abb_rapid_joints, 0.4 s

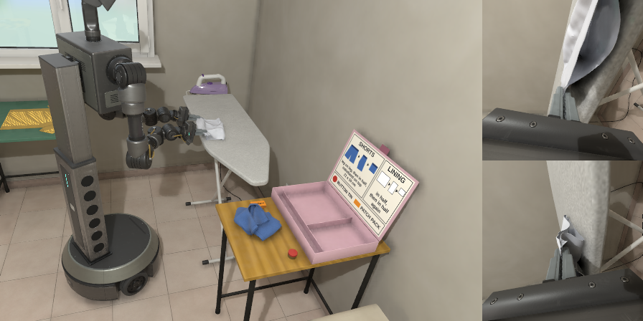R joints -6 9 -37 106 53 -18 -93, 515 -229 126, 95 -24 -19, -18 4 -98, 2. L joints 15 -3 -50 80 25 -17 98, 601 -67 126, 90 -38 -19, -18 8 -98, 2. Torso joints 854. Base. Camera -648 -1543 1049, 64 56 -53, 70 -71 9
T_ROB_R: MoveAbsJ [-5.7,9.5,-37.3,106.3,52.9,-17.6,-92.5], vmax, fine, tool0;
T_ROB_R: g_MoveTo 2.4;
T_ROB_L: MoveAbsJ [15.2,-2.6,-50.0,80.2,24.6,-17.2,98.1], vmax, fine, tool0;
T_ROB_L: g_MoveTo 2.2;
Set_torso [854.3];
Set_base [0.0,0.0,0.0];

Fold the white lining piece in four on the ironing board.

T_ROB_R: MoveAbsJ [-8.5,8.6,-39.0,103.4,53.8,-9.9,-90.3], vmax, fine, tool0;
T_ROB_R: g_MoveTo 2.0;
T_ROB_L: MoveAbsJ [11.5,-1.4,-50.7,80.1,27.1,-10.4,97.5], vmax, fine, tool0;
T_ROB_L: g_MoveTo 0.0;
